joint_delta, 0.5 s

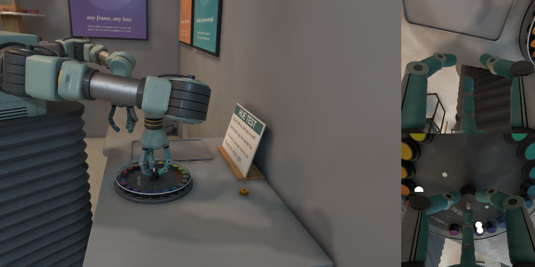R joints 82 60 -100 130 -133 95 -22, 362 -269 47, 0 0 -100, -42 -91 0, 25, tips 0 -20 146, 18 10 146, -18 10 146. L joints 92 11 -97 105 -121 100 -22, 421 -23 119, 0 0 -100, 9 -100 0, 39, tips 0 28 147, 24 -14 147, -24 -13 146. Torso joints 254. Base. Camera -204 -967 491, 71 63 -33, 68 -74 5

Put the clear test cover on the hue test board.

R516505505504514512487509t500495500i505503501m496503501 L500500500500500500500501t500499500i500500500m500500500 B500500500
